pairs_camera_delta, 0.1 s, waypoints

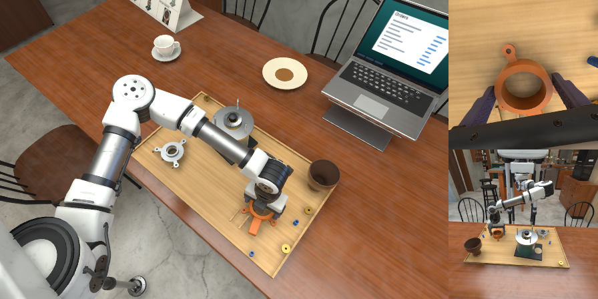R 116 177 792, 2 51 86, 85 45 -29, 90. Base. Camera 1537, -2 -51 -86

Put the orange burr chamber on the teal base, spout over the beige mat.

position x=+0 y=+0 z=+0 grip=-22 | base forward=+0 left=+0 turn_left=+0.0
